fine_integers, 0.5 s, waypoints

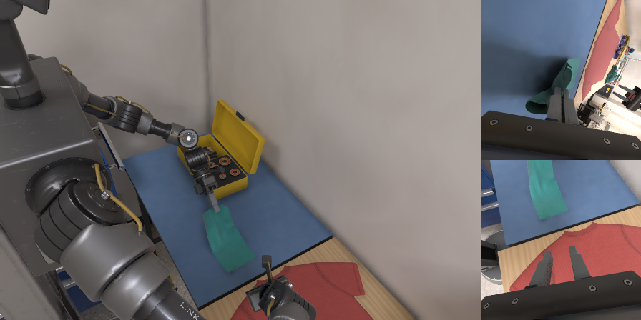R 435 -277 156, 24 57 -79, 97 -17 17, 30. L 487 101 87, 0 -77 -64, 0 -64 77, 2. Base. Camera 88 -672 1072, 41 64 -65, 85 -52 3
43461,-27662,15581,-20376,-18195,-8461,3031,48728,10113,8737,22671,-46,19,219,0,0,0

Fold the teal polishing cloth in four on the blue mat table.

43457,-27664,15578,-20379,-18194,-8458,3031,48905,11270,8642,22952,-32,3,0,0,3,1
